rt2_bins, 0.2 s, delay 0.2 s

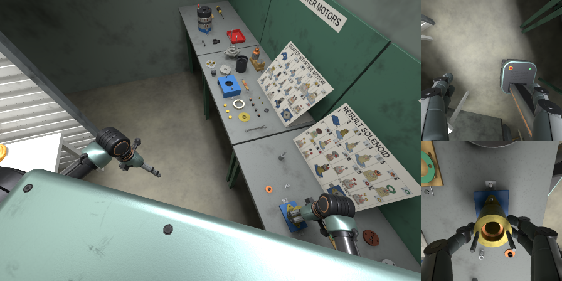R 306 -322 873, 3 2 -100, -50 87 0, 51, tips 0 -35 145, 12 33 146, -12 34 147. L 293 358 980, 0 0 -100, 0 -100 0, 126, tips 0 75 145, 12 -74 147, -12 -74 147. Base. Camera 117 16 1660, 49 12 -86, 25 -97 0

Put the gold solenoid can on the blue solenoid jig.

0 128 128 128 128 128 128 128 128 124 128 128 132 128 128 131 128 128 128 128 128 128 128 0 128 128 128 128 128 128 128 128 128 128 128 128
